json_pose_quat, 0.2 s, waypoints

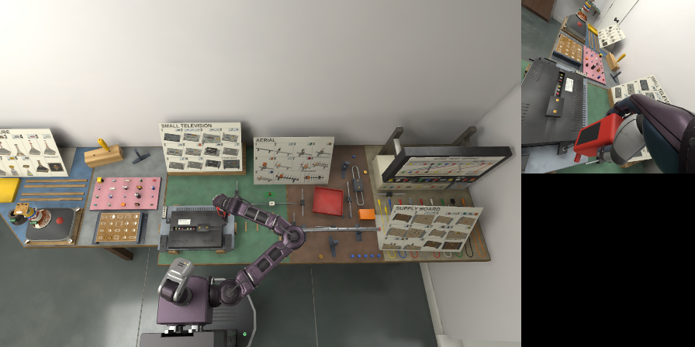R 451 -105 1035, 5 -5 -100, 61 79 -1, 36, tips 5 15 104, 18 61 105, 4 65 105, -12 67 102, -23 59 92. Base. Camera -67 -256 2472, 43 -2 -90, -3 -100 1
{"arm": {"position": [0.451, -0.105, 1.035], "rotation": [0.031, 0.321, 0.946, -0.017], "gripper": 0.036, "thumb": [0.005, 0.015, 0.104], "index": [0.018, 0.061, 0.105], "middle": [0.004, 0.065, 0.105], "ring": [-0.012, 0.067, 0.102], "little": [-0.023, 0.059, 0.092]}, "base": [0.000, 0.000, 0.000]}

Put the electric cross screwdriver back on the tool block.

{"arm": {"position": [0.450, -0.107, 1.038], "rotation": [0.031, 0.211, 0.977, -0.012], "gripper": 0.021, "thumb": [0.026, 0.053, 0.089], "index": [0.017, 0.047, 0.101], "middle": [0.002, 0.052, 0.102], "ring": [-0.011, 0.062, 0.101]}, "base": [0.000, -0.001, 0.000]}
